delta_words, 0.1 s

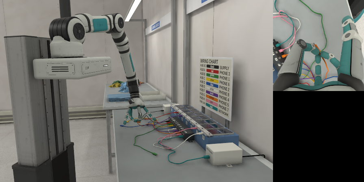R 1 419 1390, 11 92 -36, -28 38 88, 8, tips 0 -10 130, 94 -31 143, 9 10 132, -9 10 132, -97 -32 142. Base. Camera 1366, 0 16 99, 100 3 0

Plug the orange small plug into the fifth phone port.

R right 15 up 3 near 1 tipnear 1 ccw 11 close 3t500500501i501500499m497499498r503499498l495498496 B500500500
